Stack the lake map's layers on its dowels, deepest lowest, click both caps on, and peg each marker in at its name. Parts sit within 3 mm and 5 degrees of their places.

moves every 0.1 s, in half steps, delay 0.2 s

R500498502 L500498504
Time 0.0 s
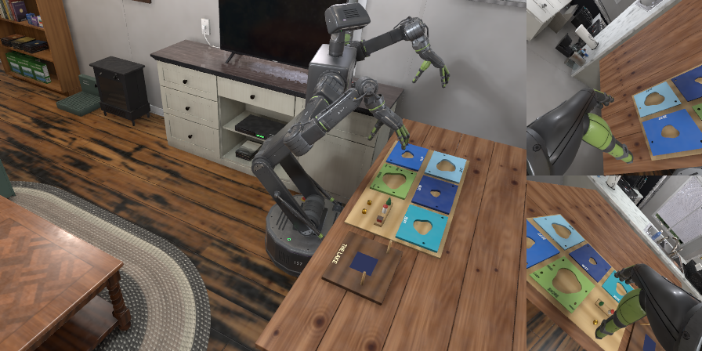C536 R615684566501600499595499470096t515488623i521606624m504606625r487607622l472604602e535685563 L673662648501600500405500531096t515512623i521394624m504394625r487393622l472396602e672631729

hold
Li501500500r500511501l500502501
L498498502i502500500m501500500r500542494l502524507
Lm502500500r502564467l506554496
Li502500500r503551448l507561468
Lr502524456l505539455
Lr501504479l501511465
Ll500499483
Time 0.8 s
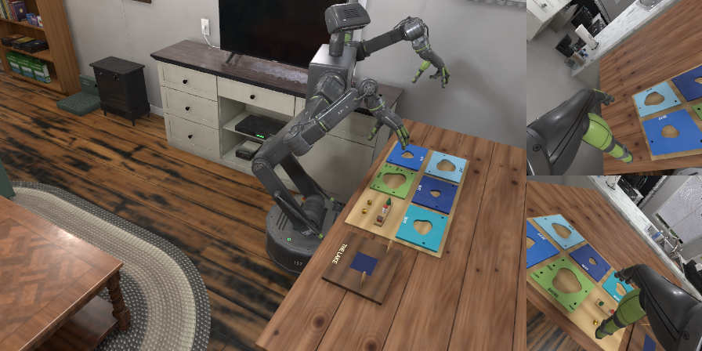C536 R615684566500600499595499470096t515488623i521606624m504606625r487607622l472604602e535685563 L673662648500600500405500531096t515512623i523395624m506394625r489457591l477450598e672631729

Lr500500498
Lr500499496l501500497 B500500498
Lr500499496 B501500493
Lr500500498 B501500486
Lr500500499 B502500479
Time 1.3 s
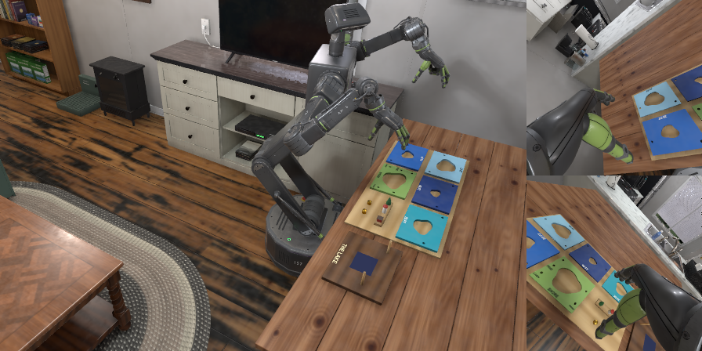C536 R615684566500600499595499469096t515488623i521606624m504606625r487607622l472604602e535685563 L673662648501600500405500531096t515512623i524395624m506394625r490460569l479461560e672631729

B502500472
B503500465
B503500458
B504500452
B504499447
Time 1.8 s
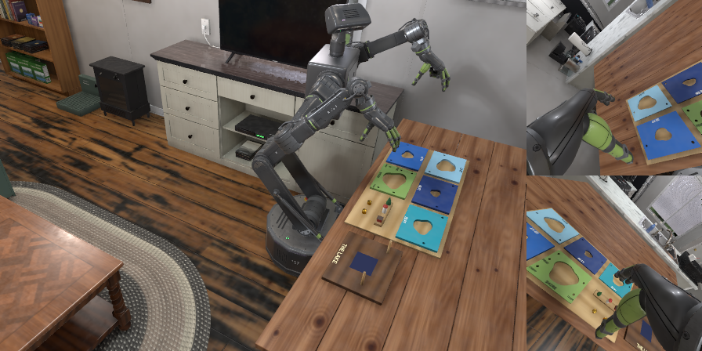C536 R605684562500600499592499461096t515488623i521606624m504606625r487607622l472604602e525685567 L670662639501600500408500540096t515512623i524395624m506394625r490460567l479461560e676631720

B505499441
B505499436
B505500431
B505500428
R499496506 B506500425
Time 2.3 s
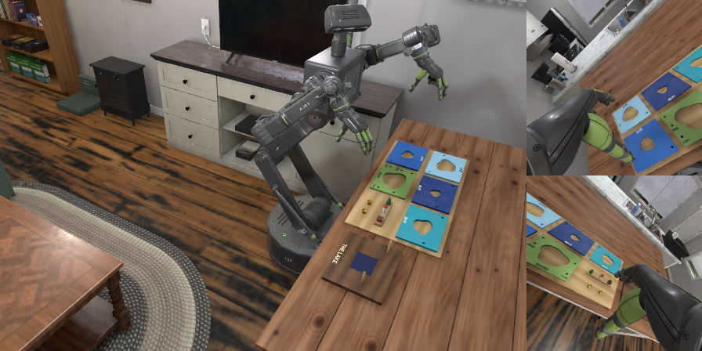C536 R581684558500600499582499443096t515488623i521606624m504606625r487607622l472604602e503685579 L660662619501600500418500558096t515512623i524395624m506394625r490460567l479461560e682631697

B506499422
B507499418
B507499418
B507499417
B506499415
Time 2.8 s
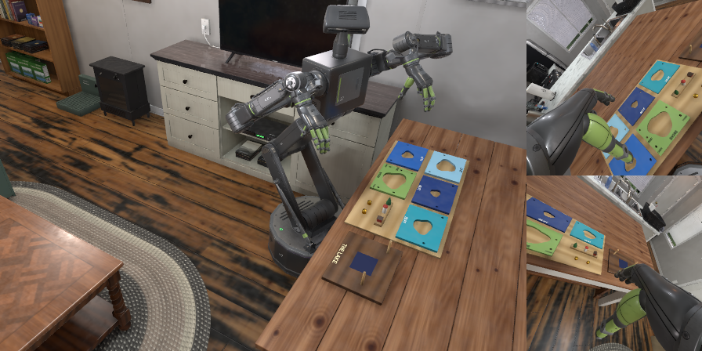C536 R546684560500600499562499422096t515488623i521606624m504606625r487607622l472604602e478685602 L640662597501600500438500579096t515512623i524395624m506394625r490460567l479461560e683631665

B506500415
B506500416
B507499417
B507499418
B506499422
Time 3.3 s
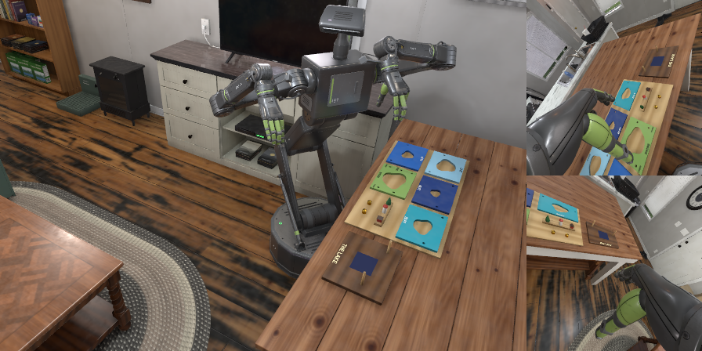C536 R511684574500600499535499406096t515488623i521606624m504606625r487607622l472604602e459685636 L611662580501600500466500594096t515512623i524395624m506394625r490460567l479461560e674631631

B506500426
B506500429
B505500432
B505499436
L502498502 B505499442
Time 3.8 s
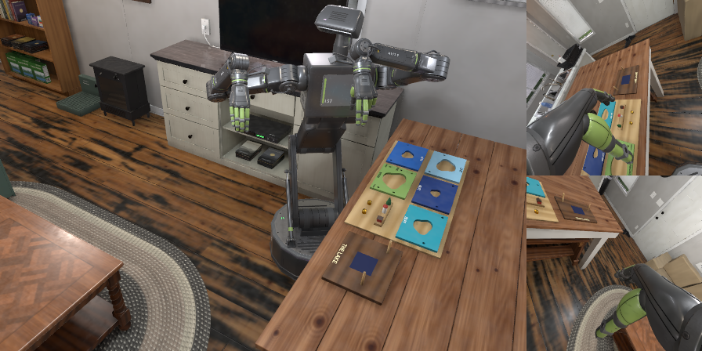C536 R483684596500600499506499400096t515488623i521606624m504606625r487607622l472604602e452685670 L581662572501600500495500600096t515512623i524395624m506394625r490460567l479461560e656631603

B504499447
B503500454
B503500459
B503500465
B502500472
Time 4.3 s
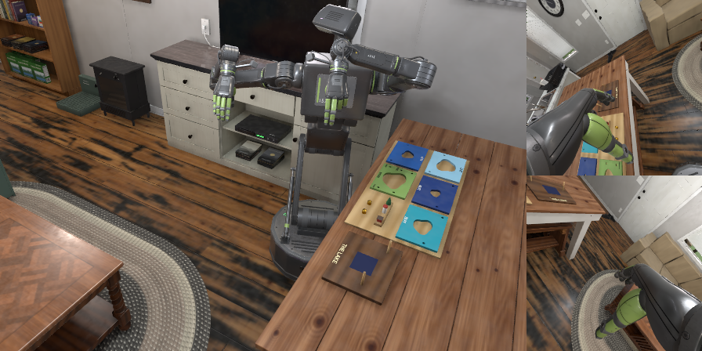C536 R468684617500600499485499401096t515488623i521606624m504606625r487607622l472604602e453685696 L558662572501600500516500599096t515512623i524395624m506394625r490460567l479461560e638631587

B502500480
B501500486
hold
hold
hold
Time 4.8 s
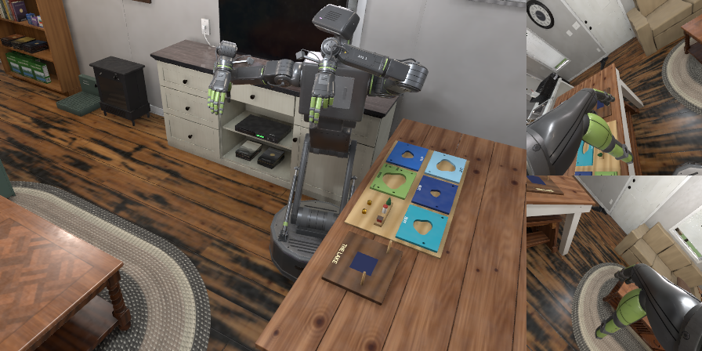C536 R463684627499600499476499403096t515488623i521606624m504606625r487607622l472604602e455685707 L549662574500600500525500597096t515512623i524395624m506394625r490460567l479461560e629631581

hold
hold
L512502499500504500500t500498501i500503501m500502500
L526508499500510500500t500488501i500508501m500512500
L545516497500516500500t500489501
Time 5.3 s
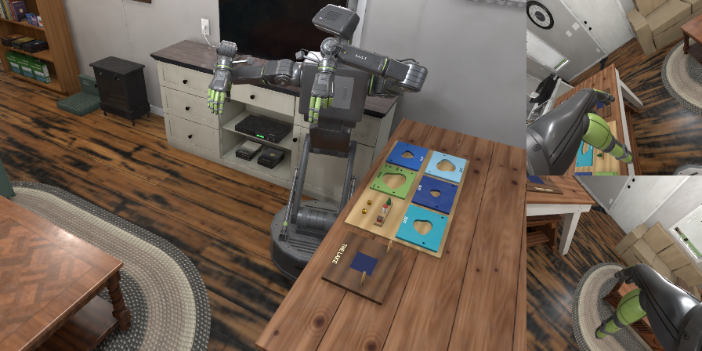C536 R463684628499600499475499403096t515488623i521606624m504606625r487607622l472604602e455685707 L549662574500600499526500597096t515512623i524395624m506394625r490460567l479461560e629631581

L561522497500522500500t500494500i500505500m500505500
L579530495500528502500t500497500i500504500m500503500
L591536492500534502500t500495501i500502500m500503500r500500499l500500499
L604542489500540502500t500487501i500505501m500507500r500500497l500500498
L612546490500544500500t499500500i500502500m500501500r500500499l500500499e641572534
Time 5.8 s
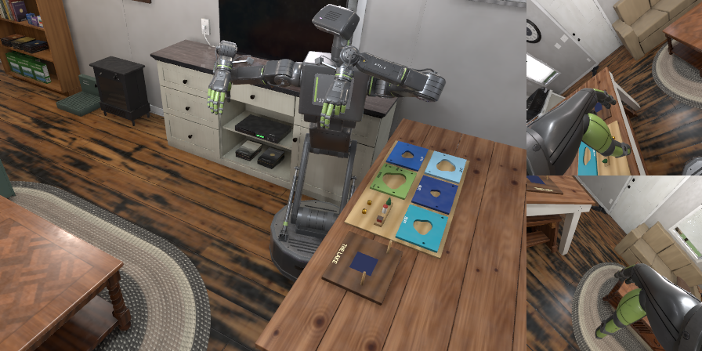C536 R463684627500600499475499403096t515488623i521606624m504606625r487607622l472604602e455685707 L564668572500600499545501590081t515501624i524405625m506405625r490460567l479461560e646638578

L620548491500544500500r500500501l500500501e645572556
L618546491500544502500t500506499l500500501e635568575
L618548489500546502500
L618548487498546502500
L618546487498544502500
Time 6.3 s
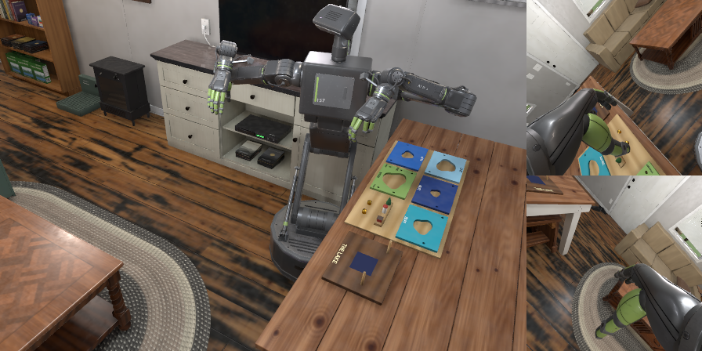C536 R463684628500600499475499403096t515488623i521606624m504606625r487607622l472604602e455685707 L594681569498600499576502564077t515499624i524407626m506407625r490460566l479461560e683657590

L620548487498544500500
L618548485498544500500
L618548485500546500500
L616548487500546500500
L616548487498546500500
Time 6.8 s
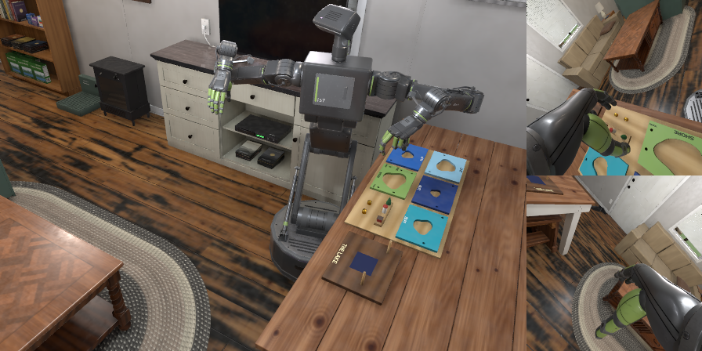C536 R463684628500600499475499403096t515488623i521606624m504606625r487607622l472604602e455685707 L625695565497600499596503528077t515499624i524407626m506407625r490460566l479461560e704667616

L616548487498546500500
L616550487498546500500
L614550486500546500500
L612550486500546498500
L608556486498544498500
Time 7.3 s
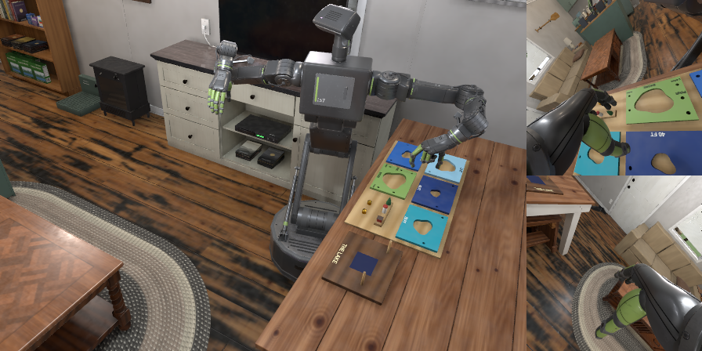C536 R463684628499600499475499403096t515488623i521606624m504606625r487607622l472604602e455685707 L657708562495600500599505486077t515499624i524407626m506407625r490460566l479461560e708668624

L598562489498540498500
L575566492500532498500
L553566494500524496500e485514468
L529554495500514496500e488508479
L512540497
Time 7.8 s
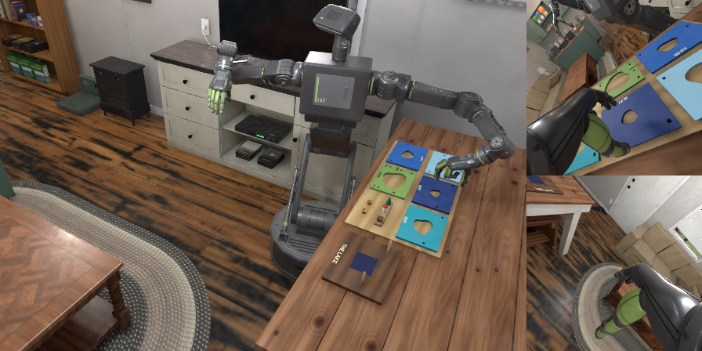C536 R463684628499600499475499403096t515488623i521606624m504606625r487607622l472604602e455685707 L682724559494600502588506454077t515499624i524407626m506407625r490460566l479461560e705672617

L504526500500502498500
L500514500
L498506500
L498502500
hold
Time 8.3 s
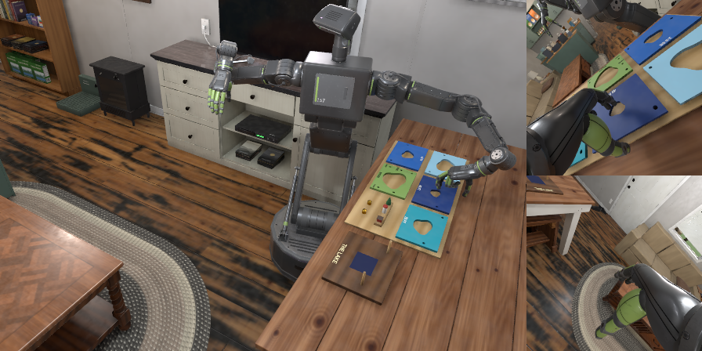C536 R463684628499600499475499403096t515488623i521606624m504606625r487607622l472604602e455685707 L685733558496600503586505450077t515499624i524407626m506407625r490460566l479461560e703674614

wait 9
L500504502
L500508502
L500510502498502500500
L502510502
L502510504
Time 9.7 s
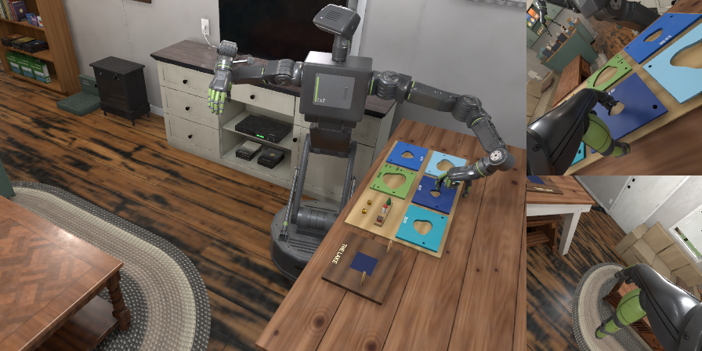C536 R463684628499600499475499403096t515488623i521606624m504606625r487607622l472604602e455685707 L685734558496600503586505450077t515499624i524407626m506407625r490460566l479461560e703674614

L500510502
L500510502
L500510502
L500510500
L500510500
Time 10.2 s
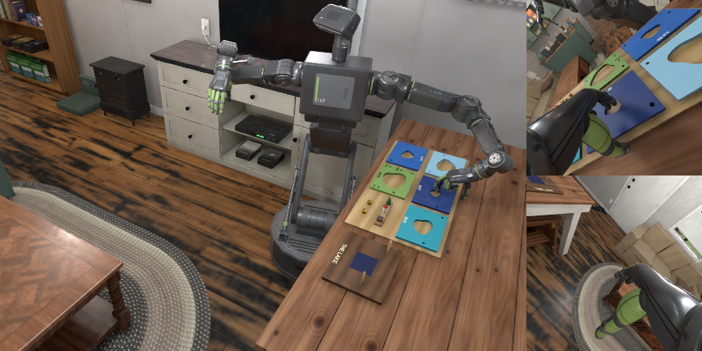C536 R463684628499600499475499403096t515488623i521606624m504606625r487607622l472604602e455685707 L685737559496600502586505449077t515499624i524407626m506407625r490460566l479461560e703675614

L500510500
L500510500
L500510500
L500510502
L500498500
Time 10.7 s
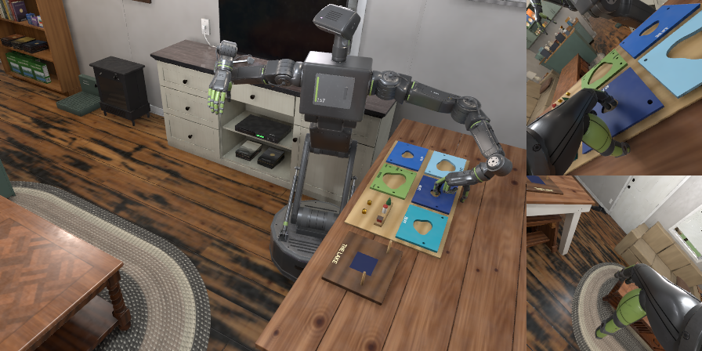C536 R463684628499600499475499403096t515488623i521606624m504606625r487607622l472604602e455685707 L685741559496600502586505449077t515499624i524407626m506407625r490460566l479461560e703676613

hold
Lm501499500
hold
hold
hold
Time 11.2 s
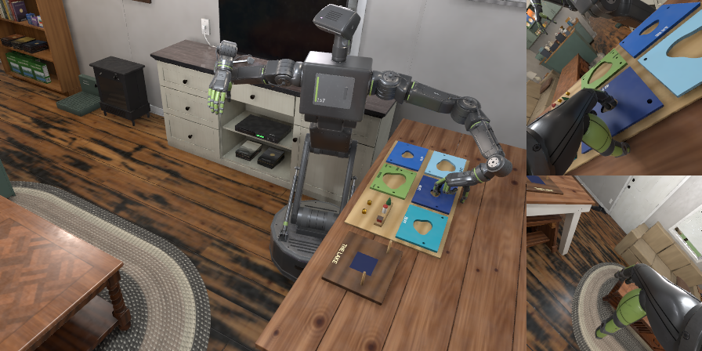C536 R463684628499600499475499403096t515488623i521606624m504606625r487607622l472604602e455685707 L685741559496600502586505449078t515499624i524407626m506406625r490460566l479461560e702676613

L502498500t500494500i500507500m500505500
L506500499502500502500i500510500
L508500497t500494500i500504500m500505500
L511500495t500495500i500497500m500505500
L511500495502500500500t500496500m500505500
L509498495t500499500i500499500m500501500
Lt500490500i499507500m500505500r500500499l500500499
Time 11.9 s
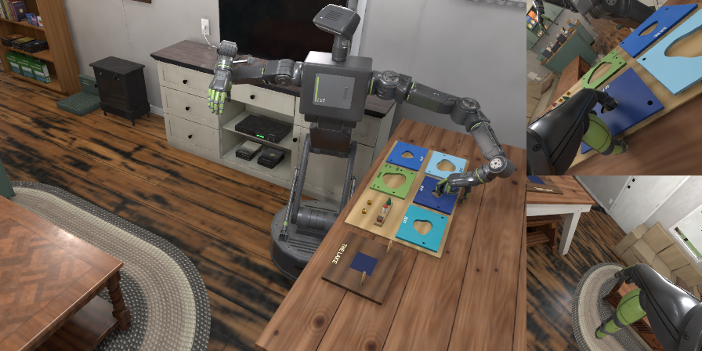C536 R463684628499600499475499403096t515488623i521606624m504606625r487607622l472604602e455685707 L687741558494600503586506449066t515493624i524412626m507411625r490460566l479461560e702676612

Lt501476497i499514499m499511498r500500497l500500497
Lt503463491i499520498m499518496l501500497
Lt500508501i501500500m500500501r500500501l500500501
Lt500502501i501501500m500501501
Lt500494499i500505500m500504500r500499500l500500501
